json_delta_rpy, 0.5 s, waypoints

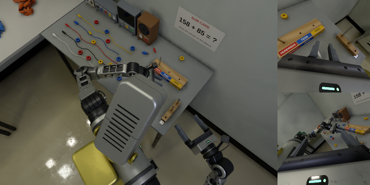R 331 -62 320, 4 100 -7, 90 -7 -44, 110. L 433 222 110, 60 -43 -67, -58 -81 0, 30. Base. Camera 45 -113 1092, 23 33 -92, 83 -56 1

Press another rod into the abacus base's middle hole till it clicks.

{"right": {"position": {"x": 0.0, "y": -0.1, "z": 0.0}}, "left": {"position": {"x": -48.6, "y": -129.6, "z": -6.3}, "rotation": {"roll": -0.1, "pitch": -0.1, "yaw": -14.2}}, "base": {"forward": 0.1, "left": 0.0, "turn_left": 0.0}}
